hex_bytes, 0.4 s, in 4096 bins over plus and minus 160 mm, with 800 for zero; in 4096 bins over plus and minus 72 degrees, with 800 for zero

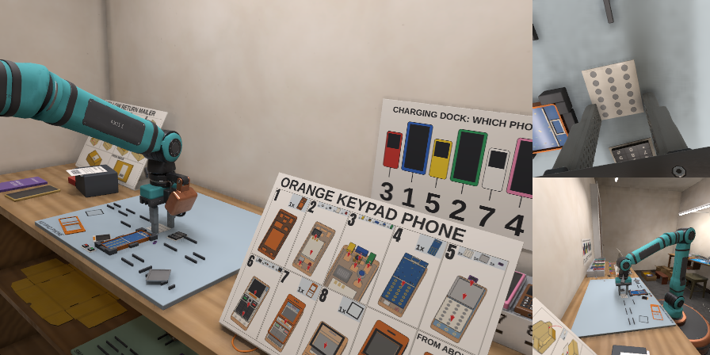R -258 471 1088, 0 100 0, 63 0 78, 42. Base. Camera 496, 1 28 96, 100 -5 0

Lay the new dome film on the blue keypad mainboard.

7FA7F97D57F77FE80078A800800800
